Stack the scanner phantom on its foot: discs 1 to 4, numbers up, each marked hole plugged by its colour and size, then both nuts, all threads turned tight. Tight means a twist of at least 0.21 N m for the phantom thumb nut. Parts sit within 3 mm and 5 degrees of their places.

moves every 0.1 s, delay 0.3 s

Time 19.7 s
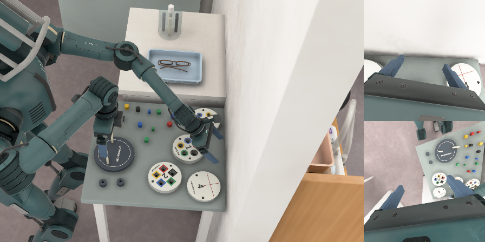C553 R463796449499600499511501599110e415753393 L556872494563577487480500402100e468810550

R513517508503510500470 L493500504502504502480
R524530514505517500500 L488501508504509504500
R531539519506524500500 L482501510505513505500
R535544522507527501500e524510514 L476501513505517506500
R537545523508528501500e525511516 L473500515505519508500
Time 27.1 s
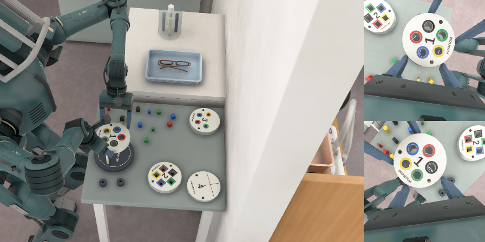C553 R451855480525592531578499438081e431764399 L461854503497591459400500508081e455797600

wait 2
R502501505 L497501496
R502503505 L497503495
R502503505 L497504495
R502502505 L497503495
R502502505 L497503495
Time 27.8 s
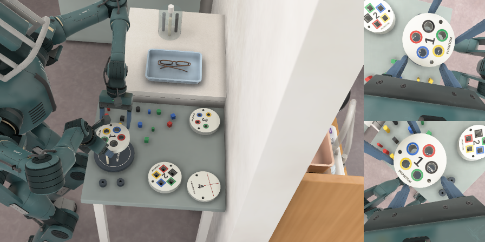C553 R451855480525592531578500438081e431764400 L460855503497591459400500508081e455797600

R502502505 L497503495
R502502505 L497502495
R502501505 L497501495
L497501495
hold
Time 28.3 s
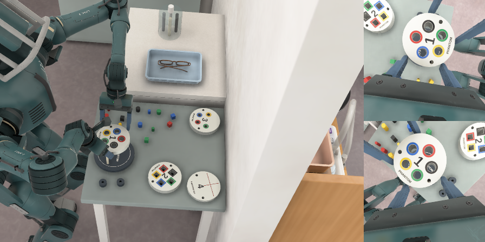C553 R451857479525592531578500438081e433765400 L460857503497591459400500508081e455798600

hold
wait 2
R502499506 L497500496
R502501506 L497502496
R502505506 L497506496
R502509505 L497510495
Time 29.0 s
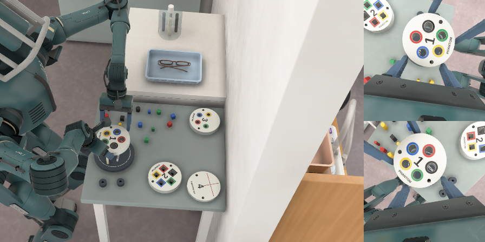C553 R451858479525592531578500438081e433766400 L461858503497591459400500508081e455798600

R502515505e510513504 L497516495
R502521505 L498522495
R502524505e513529500 L497525495
R502524505e511535496 L497525495
R502521505e508531496 L497522495
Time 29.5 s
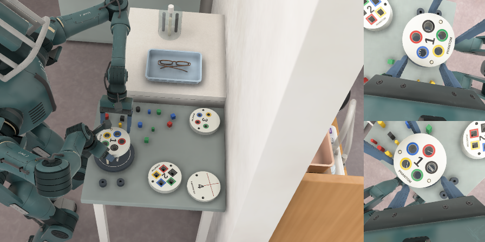C553 R451863480525592531578500438081e436769401 L461862503497591459400500508081e456800600

R502519505 L497519495
R502513505 L497513495
R502508505e503513499 L497508495
Re501510498 L497503495
hold
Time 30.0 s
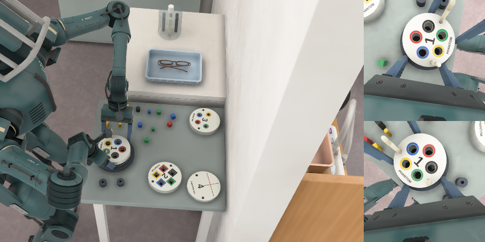C553 R451875480525592531578500438081e441784400 L461875504496591459400500508081e456807599

L497501495498502500500
hold
hold
hold
hold
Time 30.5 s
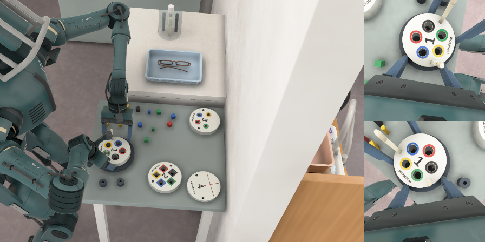C553 R451877480525592531578499438081e441787399 L461877504497591458400500508081e456808599

R501501502501498499507 L498501497498502500507
R500500500e497508493 L499500500
R499498497501499500500e494508489 L500498503
R498494493e491502487 L502494506501500501500
R500488491498499501500 L504490507504499501500
R504482486496499502492 L508489510508498500460
R510479469493498504500e476480478 L519494520514496500460
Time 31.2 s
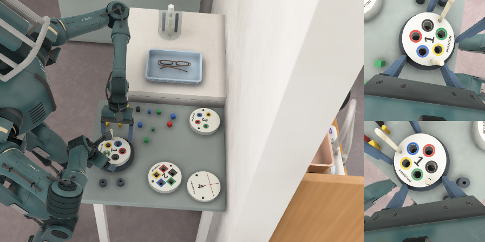C553 R451876479525591532579500439088e440789396 L461876504496590457400500509088e455808600

R514477453491498506500e464490465 L530499531519494500460
R517476445491497507500e460494465 L536501535522494500460
R518475443490497507500 L536501535521494499467
R518475442489497507500 L527501528516495499500
R517475443490497507500 L517502518510497499500
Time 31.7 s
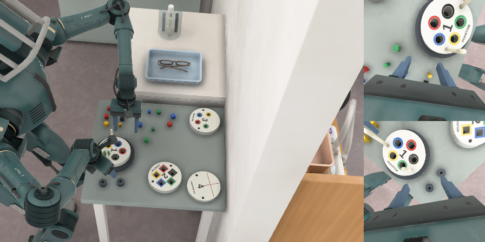C553 R455866463518596523581499441080e429782386 L471873515498598479400499502061e457802598

R517475443490497507500 L508503508505499499500
R517477445490497506500 L503504502502499500500
R514481457492497505500e492493498 L500504501
R509488471494498504500 L500503500500500500500
R505494485
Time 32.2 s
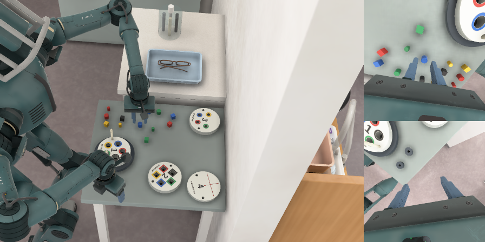C553 R464853433505600507584500446080e412780376 L481874525500600500400500496032e459798594

hold
hold
hold
hold
L499504500
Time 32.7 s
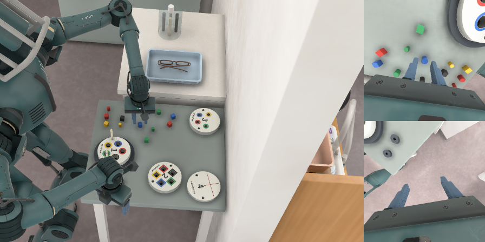C553 R467848422500600501585501448080e410778375 L481875525500600500400500496032e460799593

L499508501
L499510501
L500509501500500500481
hold
hold
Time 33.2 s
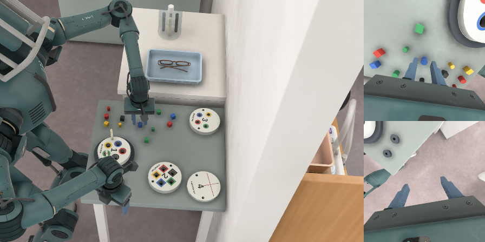C553 R467848422500600500585500448080e410778375 L481878525500600500400500496032e460800593

L500500500
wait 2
L500498499500500500495
L497490496500498500500
L493480489500496500500
L484470475500490500500e507482485
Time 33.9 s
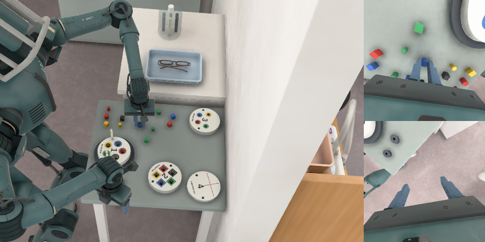C553 R467848422500600500585500448080e410778375 L481879525500600500400500496017e460801593

L476463461500485500500
L471460455500482500500
L471462456500482500500
R500500500 L475472462500484500500
L480487469500487501500
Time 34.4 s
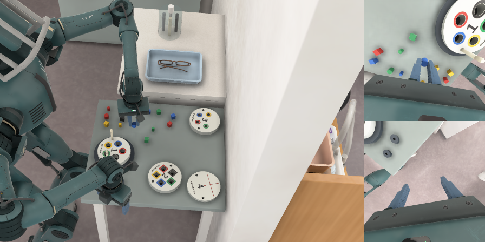C553 R467848422500600500585500448080e410778375 L474867515500600500402500482017e462794587

L489509483
L497526494499498500500
L501531500
L501526501
L500517500
